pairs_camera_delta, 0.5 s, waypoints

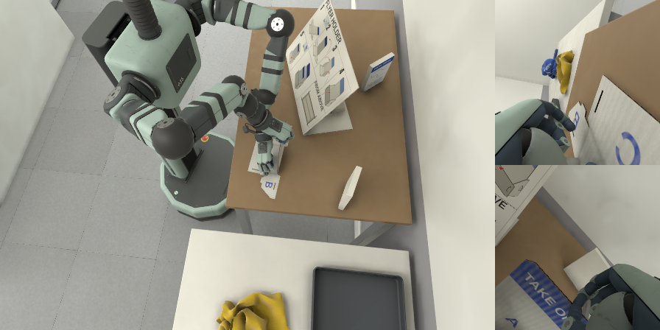R 107 -81 1036, 10 41 91, 96 22 -20, 0, tips 15 36 88, 16 46 88, 5 38 52, -8 36 47. L 81 13 1201, 41 62 67, 26 -78 56, 28, tips 14 -12 91, 13 -67 91, 5 -37 62, -8 -34 56. Base. Camera 1110, -7 -41 -91

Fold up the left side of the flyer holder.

R: position x=-1 y=+3 z=+6 rotation rx=-0.2 ry=-0.6 rz=+0.2 thumb thumb_x=+1 thumb_y=+9 thumb_z=-5 index index_x=+1 index_y=-7 index_z=-1 middle middle_x=+0 middle_y=+0 middle_z=+0 ring ring_x=+0 ring_y=+0 ring_z=+0 | L: position x=+19 y=-78 z=+23 rotation rx=-0.1 ry=+0.1 rz=+0.1 grip=+1 thumb thumb_x=+0 thumb_y=+0 thumb_z=-1 index index_x=+0 index_y=+0 index_z=+0 middle middle_x=+0 middle_y=+0 middle_z=+1 ring ring_x=+0 ring_y=+0 ring_z=+1 | base forward=+0 left=+0 turn_left=+0.0
